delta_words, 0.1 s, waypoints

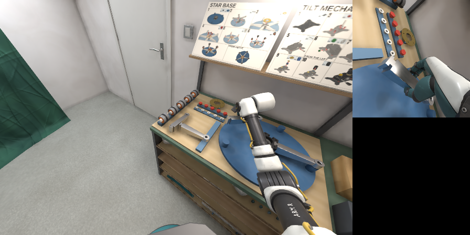R 398 484 530, 26 96 1, -4 0 100, 25, tips 15 27 124, 23 68 125, 6 67 125, -10 42 56, -22 42 51. Base. Head -13 35. Camera 608, 2 67 74, 100 -2 0

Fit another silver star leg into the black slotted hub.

R right 101 up 9 near 23 ccw 16 close 15t502529489i498484495m500487495r500500500l501499501 B500500500
